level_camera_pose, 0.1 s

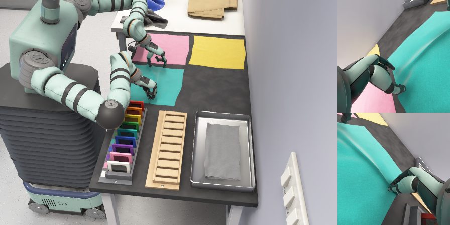R -82 960 1079, 0 100 0, 99 0 -10, 0, tips 13 40 104, 13 52 105, 6 38 53. L -54 945 1276, 0 100 0, -100 0 10, 33, tips 13 -8 104, 13 -70 105, 6 -37 62. Base. Camera 973, 0 70 72, 100 0 0
R479740520500600500599500490000t500500500i500500500m500500500 L486736569500600500400500510033t500500500i500500500m500500500 B500500500

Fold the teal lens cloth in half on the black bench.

Rt501511496i501491497 L487737569500600500400500510033
